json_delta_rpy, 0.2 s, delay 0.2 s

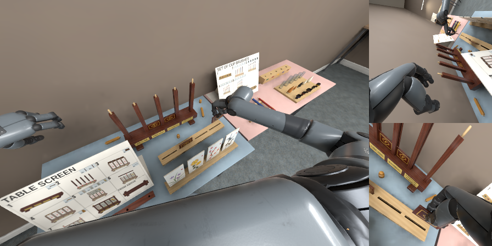R 530 -299 143, -11 -6 -99, 92 38 -12, 0, tips 16 39 124, 24 54 125, 6 55 124, -13 41 58. L 398 353 399, 56 10 -82, -49 84 -23, 44, tips 16 -16 123, 26 -77 125, 6 -77 125, -13 -41 67. Base. Head -12 55. Camera 121 -15 721, 56 -12 -82, -21 -98 0

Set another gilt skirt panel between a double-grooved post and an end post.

{"right": {"position": {"x": -0.2, "y": 0.3, "z": 1.3}}, "left": {"grip": 0.47}}
